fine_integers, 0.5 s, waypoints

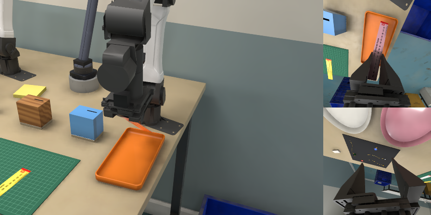R 335 -300 113, 44 -2 -90, -50 82 -27, 75. L 229 358 113, -5 -1 -100, -24 97 1, 25. Camera 768 696 503, -78 -39 -49, -48 87 6
33501,-29984,11278,-7999,25851,-2170,7500,22928,35800,11263,3787,-30691,5,2463

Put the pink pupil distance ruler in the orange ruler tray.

33501,-29988,11278,-7998,25852,-2170,7500,24588,36849,5526,3540,-30394,124,2357
